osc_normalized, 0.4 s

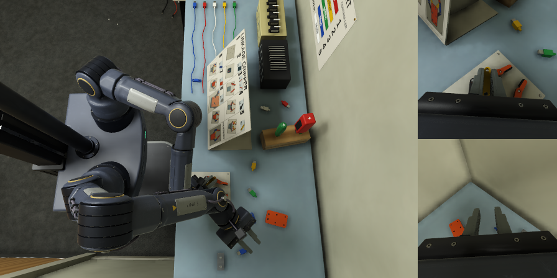R 557 -353 1036, 56 -57 -60, -72 -69 -1, 27. L 438 -121 844, 53 50 -69, 68 -73 0, 12. Base. Camera 431 -277 1917, 0 30 -96, 100 -3 -1

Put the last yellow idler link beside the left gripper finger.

[0.000, 0.000, 0.000, 0.000, 0.000, 0.000, 0.51, -0.001, 0.000, -0.048, 0.000, 0.000, 0.000, 0.99, 0.000, 0.000, 0.000]
